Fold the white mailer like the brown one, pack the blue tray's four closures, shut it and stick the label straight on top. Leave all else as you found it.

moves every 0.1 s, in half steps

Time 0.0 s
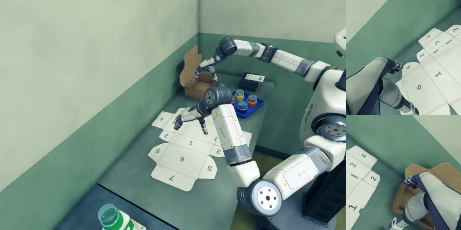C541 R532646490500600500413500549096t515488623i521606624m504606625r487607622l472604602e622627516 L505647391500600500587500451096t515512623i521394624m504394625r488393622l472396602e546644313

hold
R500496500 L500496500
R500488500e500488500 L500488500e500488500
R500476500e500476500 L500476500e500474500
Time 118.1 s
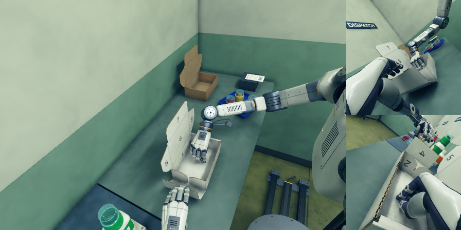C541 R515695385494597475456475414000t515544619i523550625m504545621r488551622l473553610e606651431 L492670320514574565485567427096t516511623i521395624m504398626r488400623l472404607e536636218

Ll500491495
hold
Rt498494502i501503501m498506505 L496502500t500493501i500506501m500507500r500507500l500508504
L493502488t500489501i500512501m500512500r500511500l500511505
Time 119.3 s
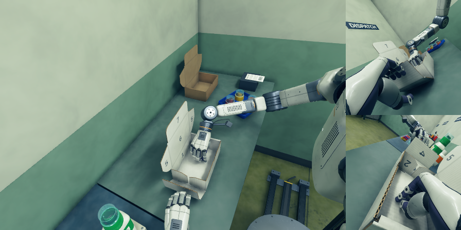C541 R516695385494597475456475414000t514547617i524544623m503546621r488551622l473553610e606651431 L493678323515571569486571431050t516483624i521419625m504417625r488416622l472414609e538643222

Ri495487492 L515510540
Rt506524485i498482489 L514508542500502500500t500503500
Ri498481489 L514508542500506500500
Rt507523485 L514508542500510500500
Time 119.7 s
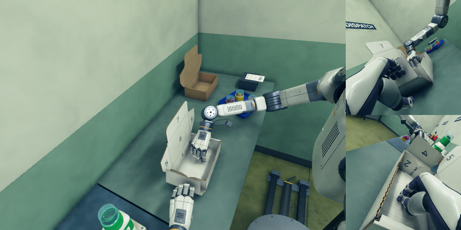C541 R516695386494597475456475414000t513554616i521547624m503547622r488551622l473553610e606651431 L497679331516571569484571431057t515489624i521417625m504417625r488416622l472414609e537646226

Rt506520488i499483492m502494498 L511508543500512500500e479512529
Rt504513492i500487495m502496499 L511508543500512500500
Rt503506496i501492497m501498500 L509510541498512499500
Rt502498499i503495498m501499501 L509512539498514499500
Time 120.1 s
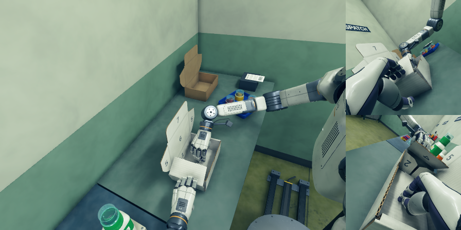C541 R516694386494597475456475414000t512553616i519548625m503548623r488551622l473553610e606651431 L500680340522570568478571433059t515489624i521415625m504416625r488416622l472414609e533649233

Rt501491502i504500500m501501502 L506510535498514499500
Rt498487503i500504501m500503503 L503504528497512501500
Ri500505502 L503496525493512503500i500502500m500504500
Ri501505502 L505492529487510506500m500504500
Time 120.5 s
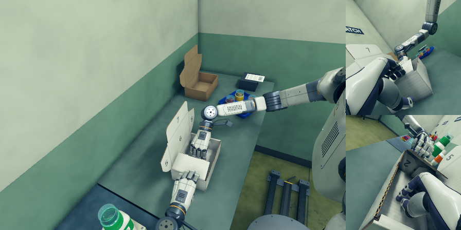C541 R516694386494597475456475414000t514550616i523547624m504546622r488551622l473553610e606651431 L502680345528571564471570435058t515489624i521416625m504416625r488416622l472414609e529651239

Rt497489503 L509492534479508508500
Ri502505502 L510496533472504511500
Rm499504504 L511500531470502514500
Rt496489503i502505502 L512502529468500513500e461468513
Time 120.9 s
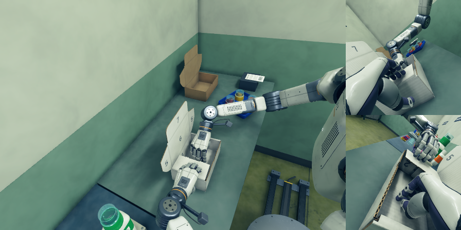C541 R515695386494597475456475414000t514549615i524548625m504546622r488551622l473553610e606651431 L504679351524584549464555425057t515489624i521417625m504417625r488416622l472414609e522646242

L511504528467500510500m500500501e459468519
L506506528466500505500e459472531
L504510527466500502500
L502510523467502500500
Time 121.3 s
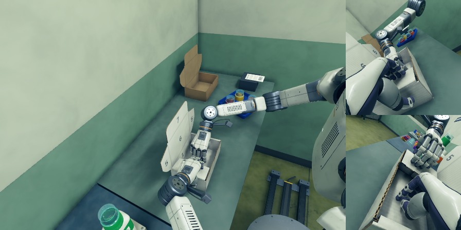C541 R515694385494597475456475414000t514548615i524548625m504545622r488551622l473553610e606651431 L506680356519594527461533414058t515489624i521417625m504417626r488416622l472414609e514640248

L500512519473502497500
L500508512485500498500
Ri501504501
hold
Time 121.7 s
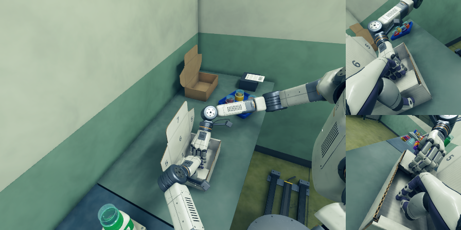C541 R515694385494597475456475414000t515547615i524549625m504545622r488551622l473553610e606651431 L507681358520597515461522411059t515491624i521417625m504417626r488416622l472414609e510639253

hold
Ri501503501
Li500501500m500501499r500501500l500501500
Ri501502501 L496508502494502498500i500505500r500505500l500505500
L496516502487502494500l500505500
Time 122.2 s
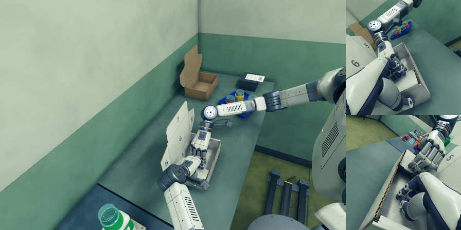C541 R515694385494597475456475414000t515545616i525552626m504545622r488551622l473553610e606651431 L507682357521597513460521411057t515490624i521420625m504417625r488419622l472418609e510639254

L494522501484502492500i500505500m500500501r500505500l500505500
Ri499499500 L493524500484502492500i500505500r500500499l500505500
Ri498498500m500505504 L491520499487502491500i500505500m500499500r500499500l500505500
Rm500505503 L492516497490502489500i500505500l500505500
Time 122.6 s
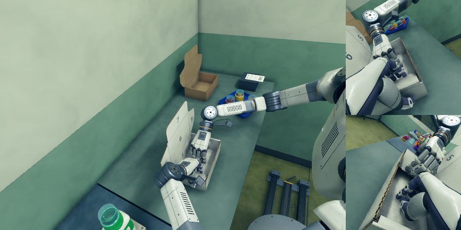C541 R515694385494597475456475414000t515545616i524551626m504545622r488551622l473553610e606651431 L506686357527596503460514409054t515490624i521425626m504417626r488419622l472424609e509639259

Ri498498499 L493514496493500486500t500492499i500503499m500503499r500501500l500501500
Rt495494503 L493512496493500486500t500492500r500501500
L493510496494500487500t500492500i500504500m500504500l500501500
L492510497493500488500t500495500i500505500m500503500l500501500
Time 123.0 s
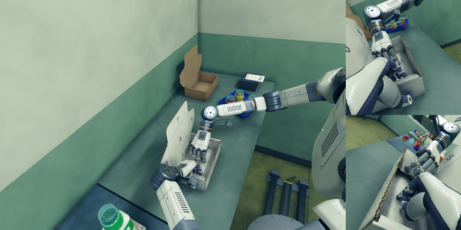C541 R515695386494597475456475414000t515544616i523550626m504545621r488551622l473553610e606651431 L506688355537593499462514409043t515482624i521427625m504420625r488420622l472425609e509640262

Rt495494502 L492510497493500488500t500495500i500505500m500503500r500501500
L493510496495500490500t500496499i500506499m500504500
L493508496497500493500t500496499i500506499m500504500r500501500
Ri500501500m499504504 L493506496498500496500t500497499i500506499m500503500
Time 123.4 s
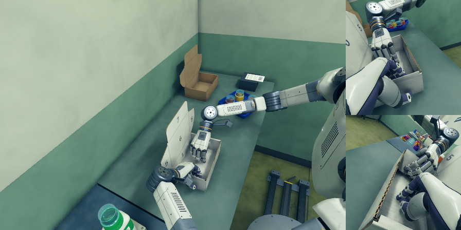C541 R515695385494597475456475414000t515544616i523550625m504545621r488551622l473553610e606651431 L505689354542591496462513408034t515476623i521430625m504425625r488421622l472425609e508640264

L495506497t500496500i500506499m500503500r500501500
Ri501501500 L496506495t500495500i500507499r500501500l500501500
L496506495t500495500i500508499m500503500r500501500
Lt500494499i500509499m500504500r500502500
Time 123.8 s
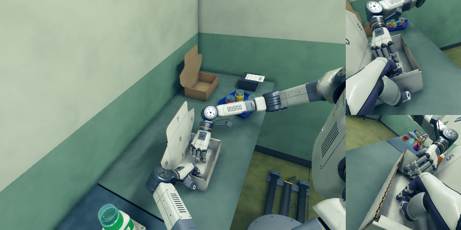C541 R515695385494597475456475414000t515544616i523550625m504545621r488551622l473553610e606651431 L505689354543590496462513408028t516472623i521431626m504426625r488422622l472425609e509640264

Lt500493498i499511498m500505499
Lt500492498i499512498m500505499r500502500l500501500
Lt501491498i499512497m500506499r500502500
Lt501490498i500513497r500502500l500501500
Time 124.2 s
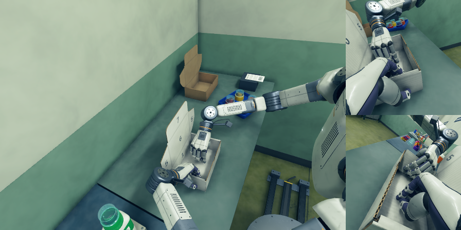C541 R515695385494597475456475414000t515544616i523550625m504545621r488551622l473553610e606651431 L505690354543590495462513408024t516470623i521433626m504429625r488424622l472426609e509640264

L495508497t501489497i500514497m500505499r500502500
L494516494t501487496i500514496m500506498r500503499l500501500
L494524494t500487496i499515496m500506498l500501500
L495530492t500486496i499516495m500506498r500502500l500501500
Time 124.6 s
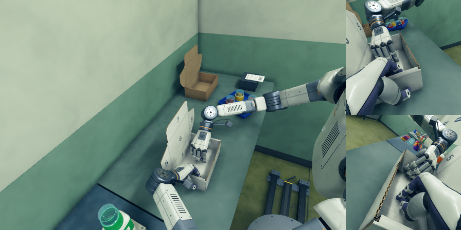C541 R516695386494597475456475414000t514543616i523550625m504546622r488551622l473553610e606651431 L504690353541591496461513409019t517468622i521436626m504433624r488427621l472427609e509641264

Rt496494502 L494536491t499486496r500502500l500501500
L494542491t500484495m500504499
L495544490t500484495i499514496r500502500l501501500
L495546490t500483494i499513496m500503500r500502500l501501500
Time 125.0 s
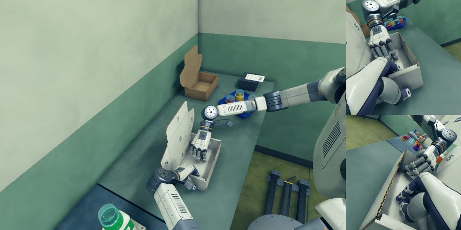C541 R516694386493597476456475414000t513540618i523548625m504547622r488551622l473553610e606651431 L504691353538592496459513410013t519466622i521440625m504437623r488429621l471429609e509641264

L496546488t499482494r500502500l501501500
Ri500503501 Lt499481493i499512495r500503500l501501500
Rt498499501 Li499512495m500501499l501501500
Ri500502501 Lt499480492r500503500l501501500
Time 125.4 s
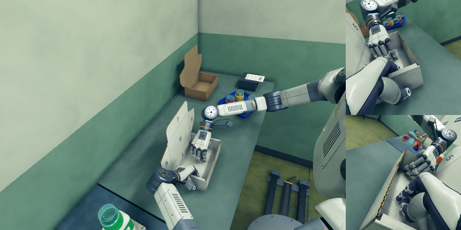C541 R516694386493597475456475414000t512539618i522548625m504547622r488551622l473553610e606651431 L503692353536593496458512410010t520465622i521442624m504439623r488432621l471430609e509641264

Ri499501501 Lt499480492i499512495r500503500l501501500
Lt499479492i499513495m500501500l502502500
Ri499500500 Lt499478491r500503499
L496544491t498481493i500512496m501500500
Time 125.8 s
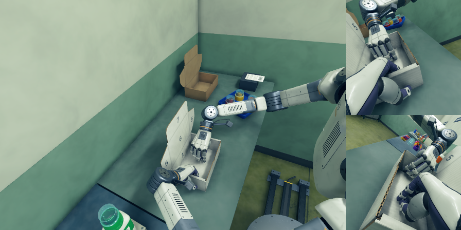C541 R516694386493597476456475414000t512539618i521548625m504547622r488551622l473553610e606651431 L503692353536593495458512410009t520465622i520442624m504440623r488436621l471432609e509641264

Lt498486495i500509497m500498500r500501500l501501500
L498546489t497489497i500507498m500497501
Ri500499500 Lt497492498i500505498m500497501
L498548489t497493498l502501500
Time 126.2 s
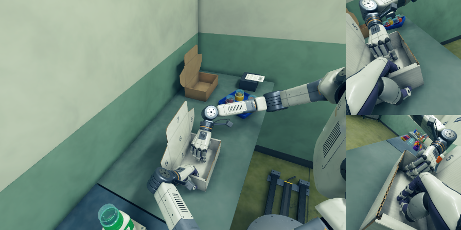C541 R516694386493597475456475414000t512539618i521548625m504547623r488551622l473553610e606651431 L503692353535593496458512410012t520466623i521443624m504437624r488436621l471433609e509641264

Lt497494498i500503498
L497546486t496494498i499502499m500499500
Lt497494499
Lt497495499m500499501l501500500
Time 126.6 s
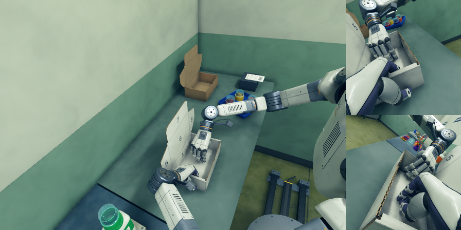C541 R516694386493597475456475414000t512539618i521548625m504547623r488551622l473553610e606651431 L503693354535594497458512410014t519468623i520443624m504436624r488436621l471434609e509641264

Lt497493499i500503500m500500501
hold
Li500504500m500502500l502501500
L498544485
L496548483
Rm500502502 L496552483
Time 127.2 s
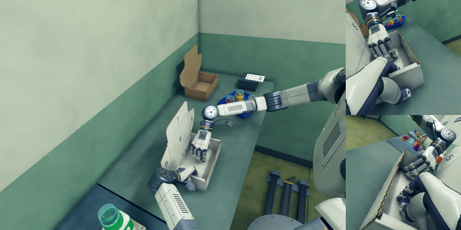C541 R516694386493597475456475414000t512539618i521548625m504547623r488551622l473553610e606651431 L503693354535594497458512410013t518468624i521444625m504437624r488436621l471436609e509641264

L497556482l501500500
L497556482
hold
Rt498500501 Ll502501500
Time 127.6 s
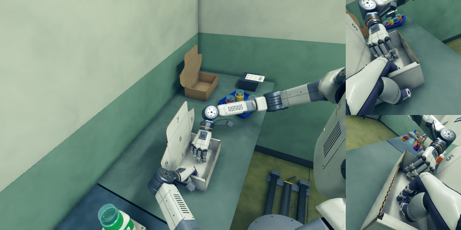C541 R516694386493597475456475414000t512539619i521548625m504548623r488551622l473553610e606651431 L503693354533594498458513410013t518468624i521444625m504437624r488436621l471437609e509641264

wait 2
Rt501515495i499492496m500497500
Rt504529486i498483491m501493498 Ll502500500
Rt506536480i497480488m501491496
Rt506533481
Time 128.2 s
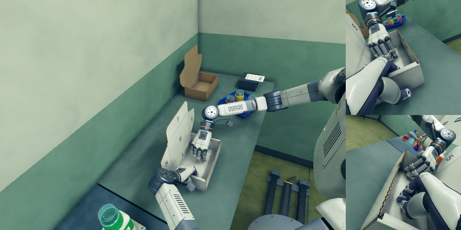C541 R516694386493597475456475414000t512545619i520545623m503549623r488551622l473553610e606651431 L503693354533594498458513410013t518468624i521444625m504437624r488436621l471438609e509641264

Rt507532481m502490496 L499544483t499482494i500508497m500503499r500501500l502501500
Rt508530482i498484491 L502524489t501468485i499516492m500507497r500503499l502502500
L503506495t503462479i499520489m500508496r500504499e500498504
L503492495t504462479i499520490l502502499
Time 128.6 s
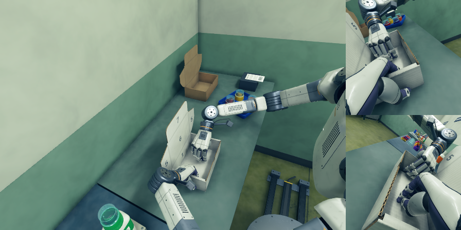C541 R516695386494597475456475414000t512549619i521544623m502549623r488551622l473553610e606651431 L503692353535594495458511410006t515466623i520447623m504443622r488439620l471440609e509640263

Rt506523487i499487493m502492498 L502488497t506461479i500519492m500505499r500502500l502502499
Rt504516491i499491496m502494499 L500490500i499521490r500502500
Rt503509495i501495498m502496500 Lt507461479i497523489m500506499r500502500
Rt502501498i503499500m501499501 L498494503t508460478i499525488m500507498r500502500
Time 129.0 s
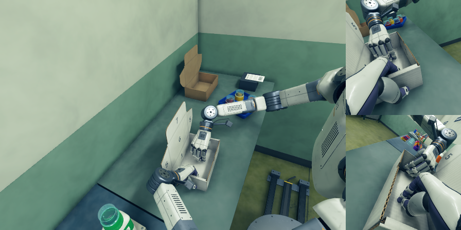C541 R516694386494597475456475414000t511548619i520545624m503549623r488551622l473553610e606651431 L504691352539592494460511409004t514464623i520446625m504445622r488442620l472442608e508640263

Rt501493502i503504502m500501503 Lt508460477r500502500
Rt499493502i501506502 Lm501507497r500502500
Rm500502503
Rm499503503 Lt508459476r500502500
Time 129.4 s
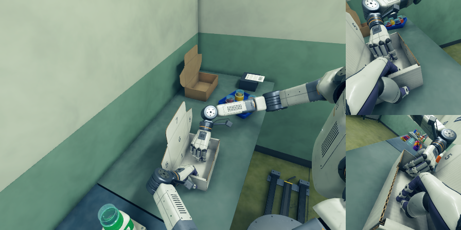C541 R515694386494597475456475414000t512545619i523546624m503548623r488551622l473553610e606651431 L504691353540591495461512409003t514464623i520447625m504446623r488444620l473442608e509640263

Rt500495501
Rt500495501 L498500499499494494500
Rt500495501m499504504 L501506498499490494500r500502499
Rt500495501 L502512497500490493500
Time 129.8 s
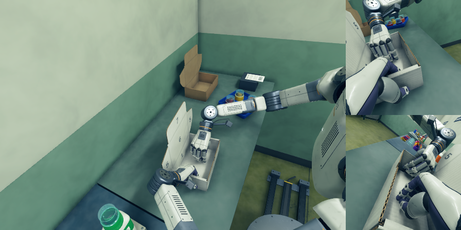C541 R516694386494597475456475414000t513542619i523549625m503548623r488551622l473553610e606651431 L504691353539592496463512408003t514465624i520447625m505446623r488445620l473442608e509640262

L500520493500492493500
L498528492
L498534492t509458476m500507496r500501500
Rt501514495i498491497m500500501 L498538489t506459476m500506497
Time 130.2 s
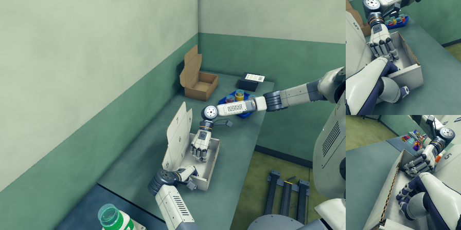C541 R516694386493597475456475414000t513540620i523550625m503548623r488551622l473553610e606651431 L504692353538592497463512408003t516465624i521447625m505446622r488445620l472442608e509640262

Rt504529486i497483492m501495498 L498542489
Rt506535480i496479489m501492496 L498544489
Rt506531481i498480488 Lr501502500
Rt508530482i501479488
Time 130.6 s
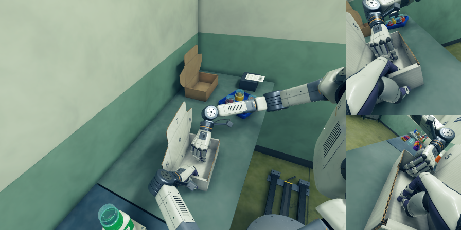C541 R516694386494597475456475414000t512548618i520548624m502549623r488551622l473553610e606651431 L504692353537593497463512408003t516464623i521447625m505446623r488446620l472442608e509640262

Rt508529482m503490496
Rt508529482i499479488 Lr500503499
Lt504465482i499520490m500504498r500502499
Rt506523487i500483492m502492498 L498544489t503472488i499516493m500502499r500501500l501499501
Rt505515492i499488495m502494499 Lt502477491i499513494m500501500
Rt503508495i501492497m502496500 L498546489t502480493i500511495m500500501r499500500
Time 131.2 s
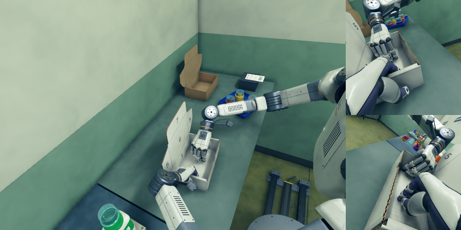C541 R516694386493597475456475414000t511548619i519549625m502550623r488551622l473553610e606651431 L504692353537593497463512408004t516465624i521447625m505446623r488446621l472441609e509640262

Rt503500499i503496499m501499501 Lt501483494i499510496l501500500
Rt501492501i503500500m500501502 L499548487t501484495i500509497m500499500
Rt499492502i500502501 Lt500486496
Lt500487496i500508497
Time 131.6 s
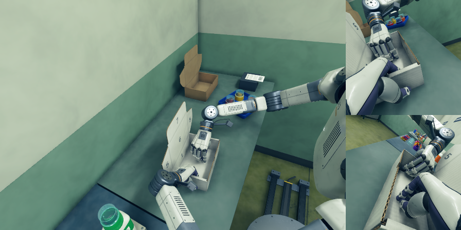C541 R516694386493597475456475414000t513544619i523549625m503549623r488551622l473553610e606651431 L504692353536593498463512408005t517466624i521447626m505444623r487445621l472441609e509641262

Ri501502501
Lt499487496
hold
Rt501512495i498492497m500498501 Lt499488497i499507498m500499501
Rt504527486i497483492m501494498
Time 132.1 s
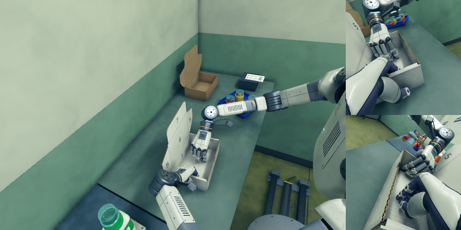C541 R516694386493597475456475414000t513543620i523549625m503548623r488551622l473553610e606651431 L504692353536593498463512408006t517466624i522447625m505444624r487445621l472441609e509641262

Rt506534480i496479489m501491497 L499540487t500494498i499503499
Ri498479488m502491496 L498536489t500499500i500500499m500501500l501500500
L496532491t500502499i500498499m500498499r500498500l500498500
Lt500503500i501496500m500496499r500495500l500495500
